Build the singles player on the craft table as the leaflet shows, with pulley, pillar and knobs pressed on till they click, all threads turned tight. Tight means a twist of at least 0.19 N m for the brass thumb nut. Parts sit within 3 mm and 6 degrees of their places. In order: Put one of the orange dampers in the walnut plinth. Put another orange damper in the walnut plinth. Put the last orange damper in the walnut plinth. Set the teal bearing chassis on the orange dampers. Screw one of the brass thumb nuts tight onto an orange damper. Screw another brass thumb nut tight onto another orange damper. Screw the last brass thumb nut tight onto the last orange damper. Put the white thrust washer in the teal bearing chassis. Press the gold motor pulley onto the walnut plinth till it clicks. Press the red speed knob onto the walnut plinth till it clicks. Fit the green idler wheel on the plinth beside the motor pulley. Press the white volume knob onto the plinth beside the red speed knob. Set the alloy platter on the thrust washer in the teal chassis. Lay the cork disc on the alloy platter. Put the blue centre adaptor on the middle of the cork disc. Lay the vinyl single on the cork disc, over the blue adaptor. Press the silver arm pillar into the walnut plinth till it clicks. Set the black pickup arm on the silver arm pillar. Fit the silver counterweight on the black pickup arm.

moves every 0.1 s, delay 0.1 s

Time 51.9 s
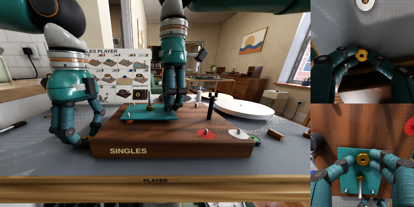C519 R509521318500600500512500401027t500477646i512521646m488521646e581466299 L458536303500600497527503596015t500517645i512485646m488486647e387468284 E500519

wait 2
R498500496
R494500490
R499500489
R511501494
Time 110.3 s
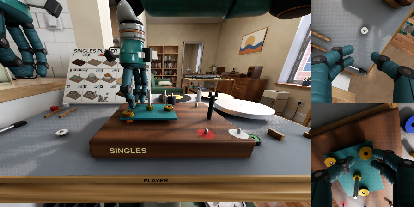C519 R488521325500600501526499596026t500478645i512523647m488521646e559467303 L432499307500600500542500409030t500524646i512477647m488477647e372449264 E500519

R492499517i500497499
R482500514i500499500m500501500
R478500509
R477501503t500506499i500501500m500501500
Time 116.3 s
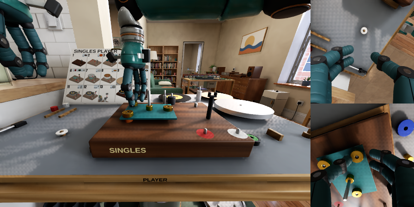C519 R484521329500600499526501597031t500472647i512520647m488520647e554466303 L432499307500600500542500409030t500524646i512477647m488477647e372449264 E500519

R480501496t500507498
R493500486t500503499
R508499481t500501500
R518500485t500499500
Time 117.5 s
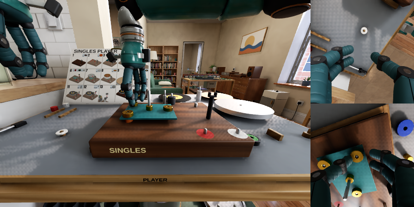C519 R484521329500600500526500597030t500474646i512521647m488521647e554466303 L432499307500600500542500409030t500524646i512477647m488477647e372450264 E500519

R480502495t500505500
R493501486t500502500
R508500481
R518500485t500499500
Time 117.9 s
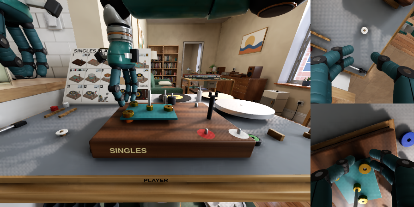C519 R479521326500600501526499596025t500479646i512521647m488522647e548466302 L432499307500600500542500409030t500524646i512477647m488477647e372449264 E500519

R522501491
R523501499m500492498
R522501507m500494499
R509502513i500496499m500498500
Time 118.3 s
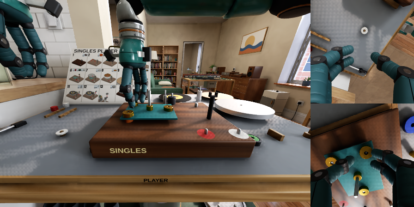C519 R487521324500600501526499596027t500478646i512523647m488521646e557466303 L432499307500600500542500409030t500524646i512477647m488477647e372449264 E500519

R493500517
R481500513i500499500m500501500
R478500508
R477501503t500505499
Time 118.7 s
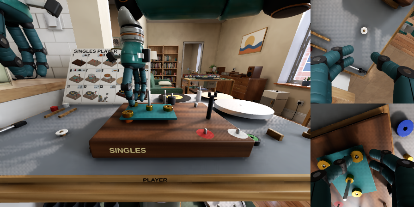C519 R483521330500600500526500597029t500474646i512521647m488521647e552466303 L432499307500600500542500409030t500524646i512477647m488477647e372450264 E500519

R480502495t500505499
R493501486
R508499481t500501500
R518499485
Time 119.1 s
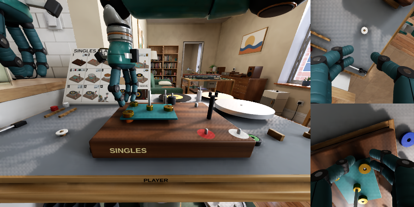C519 R479521326500600500526499596025t500479645i512521647m488522647e548466302 L432499307500600500542500409030t500524646i512477647m488477647e372449264 E500519

R522501491t500499500
R524504499m500494500
R522503506
R505503508m500499500
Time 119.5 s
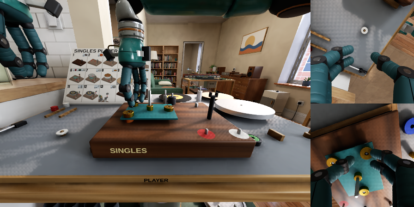C519 R487521324500600501526499596026t500478645i512521647m488521647e557466303 L432499307500600500542500409030t500524646i512477647m488477647e372449264 E500519

R484501507
R482500503
hold
hold
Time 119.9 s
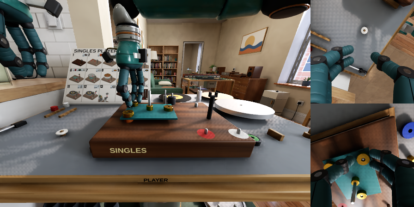C519 R483521326500600500526500596026t500478645i512521647m488521647e554466303 L432499307500600500542500409030t500524646i512477647m488477647e372449264 E500519

hold
hold
hold
R500501500500501500500t500505500i500495500m500495500
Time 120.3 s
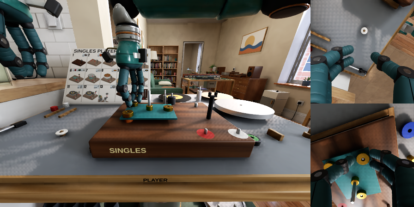C519 R483521326500600500526500596026t500478645i512521647m488521647e554466303 L432499307500600500542500409030t500524646i512477647m488477647e372449264 E500519

hold
R500501500500502500500t500505500i500495500m500495500
R500501500500503500500t500505500i500495500m500495500
R499502500t500500499i500495500m500500499
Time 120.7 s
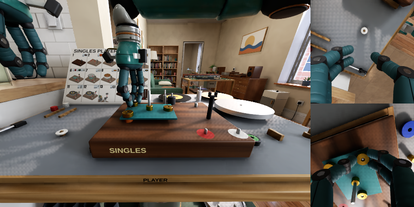C519 R484522326500600500529500596017t500482646i512516647m488517647e554466303 L432499307500600500542500409030t500524646i512477647m488477647e372449264 E500519

R500502500500506500500t500499500i500495500
R499502500499524500500t500502499i500499499m500497499
R499501501499544500500t500519493i500488495m500484495
R499501500500553500500t500534481i500477488m500472488
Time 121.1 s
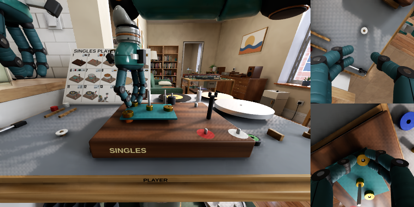C519 R483522326500600500552500586015t500482645i512512646m488518647e553467303 L432499307500600500542500409030t500524646i512477647m488477647e372449264 E500519

R500500500500551500500t500541470i500469481m500463479
R501502499499533499500t500535475i500478487m500459477
Rt500533476i500477485m500462479
hold
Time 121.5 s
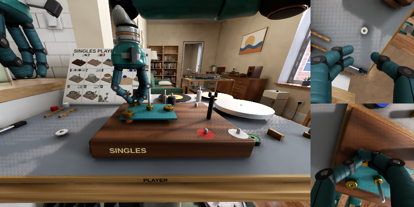C519 R483522327500600500591500542001t500492642i512503643m488518647e553467303 L432499307500600500542500409030t500524646i512477647m488477647e372449264 E500519

R501502498500500500500
hold
hold
R501502497499498500500t500532476m500464481
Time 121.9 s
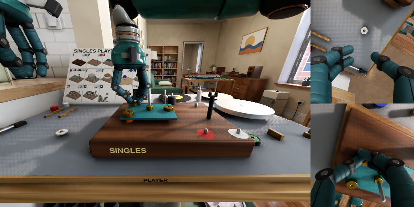C519 R483521327500600501591500542001t500492642i512502643m488517646e553466303 L432499307500600500542500409030t500524646i512477647m488477647e372449264 E500519

R500502497499497500500t500524485i500487492m500472488
R500501497500496500500t500504497i500505500m500491497
R500501497500493500500t500488503i500518503m500505501
R501501497500476500500t500484503i500521504m500507501
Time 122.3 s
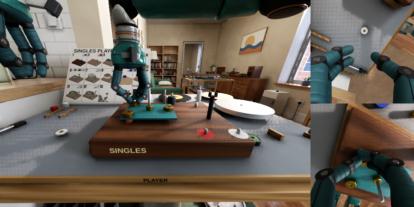C519 R483521327500600501588499547003t500490642i512505643m488516645e553466303 L432499307500600500542500409030t500524646i512477647m488477647e372449264 E500519

R501501497500457500500t500482504i500523505m500508502
R501501499500448501500t500489502i500515502m500507501
R501500500500447501500t500498500i500504500m500502500
R501500500500448500500t500502500i500498500m500499500
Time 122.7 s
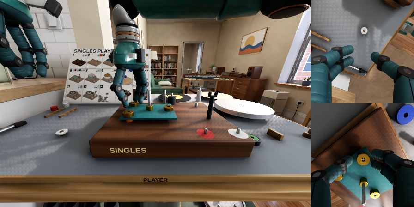C519 R483522326500600500547500589034t500474646i512526647m488524647e553466303 L432499307500600500542500409030t500524646i512477647m488477647e372449264 E500519

R501500500500451500500i500496500
R500500500500469500500t500502500
R500500500500489500500
hold
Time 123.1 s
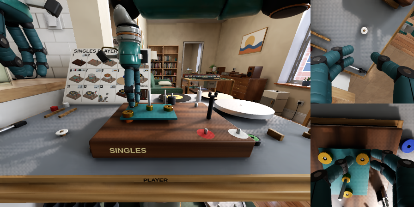C519 R484522326500600500492500600029t500476646i512523647m488522647e554466303 L432499307500600500542500409030t500524646i512477647m488477647e372449264 E500519

hold
R500500500500501500500t500505500i500494500m500495500
R500501500500502500500
R500501500500502500500t500505500i500494500m500495500
R500501500500502500500t500505500i500494500m500495500
